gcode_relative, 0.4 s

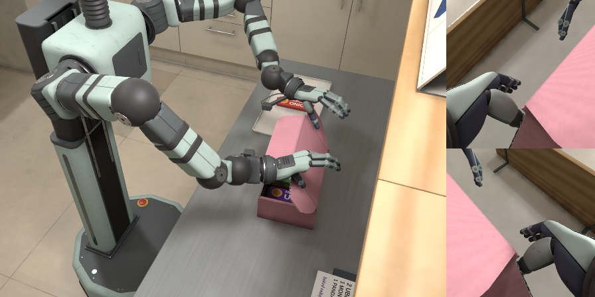R 678 -97 1018, 66 34 -66, 59 30 75, 81, tips 12 -10 103, 17 88 105, 3 90 105, -11 90 102. L 659 103 1019, 71 -24 -66, -63 20 -75, 81, tips 13 9 104, 18 -89 104, 3 -89 105, -11 -91 103. Base. Camera 752 -837 1779, -28 67 -69, 92 38 -1

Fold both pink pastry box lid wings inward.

T1 G91 G1 X13.8 Y-11.3 Z1.7 A0.0 B0.1 C0.5 S74.6
T1 M100 (thumb) -0.3 7.0 0.9
T1 M100 (index) 0.0 -6.2 1.1
T1 M100 (middle) 0.0 -6.0 -0.1
T1 M100 (ring) 0.1 -5.0 0.0
T2 G91 G1 X10.3 Y15.1 Z1.7 A0.0 B0.1 C0.5 S73.2
T2 M100 (thumb) 0.0 -7.2 1.6
T2 M100 (index) 0.0 6.2 0.8
T2 M100 (middle) 0.0 5.2 0.0
T2 M100 (ring) -0.1 4.5 0.1
